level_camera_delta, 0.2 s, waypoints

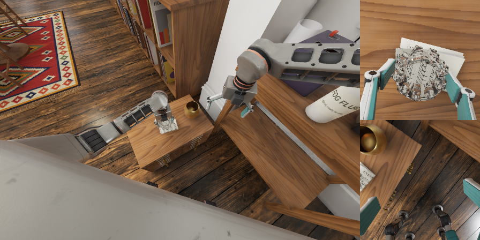R 207 474 291, 0 100 0, 96 0 -27, 144. L -102 743 363, 0 100 0, 94 0 33, 90. Camera 1121, 0 89 46, 100 0 0

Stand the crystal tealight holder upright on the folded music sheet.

R500500500500500500501 L499517504501500500490
